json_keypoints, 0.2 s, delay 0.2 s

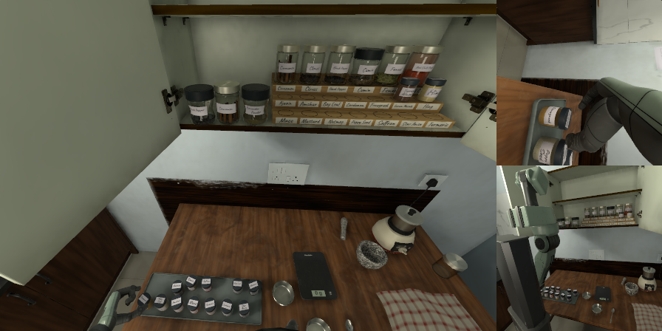R 165 555 96, 72 -27 -64, 42 90 9, 41, tips 19 15 148, 20 97 150, 7 52 90, -13 48 79. Base. Head 24 38. Camera 109 36 1004, 72 32 -62, 40 -92 0
{"arm": {"points": [79.0, 587.7, 172.9, 152.6, 528.0, 93.3, 177.8, 582.8, 98.6], "thumb": [19.5, 14.8, 148.3], "index": [19.8, 96.9, 150.1], "middle": [7.4, 52.0, 89.6], "ring": [-13.5, 48.1, 79.3]}, "base": [0.0, 0.0, 0.000], "head": [0.415, 0.664]}

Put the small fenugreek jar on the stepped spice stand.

{"arm": {"points": [79.3, 587.5, 145.9, 152.9, 527.9, 66.1, 178.0, 582.7, 71.4], "thumb": [19.5, 14.9, 148.3], "index": [19.8, 97.0, 150.1], "middle": [7.4, 52.1, 89.0], "ring": [-13.5, 48.6, 78.8]}, "base": [0.1, 0.0, 0.000]}
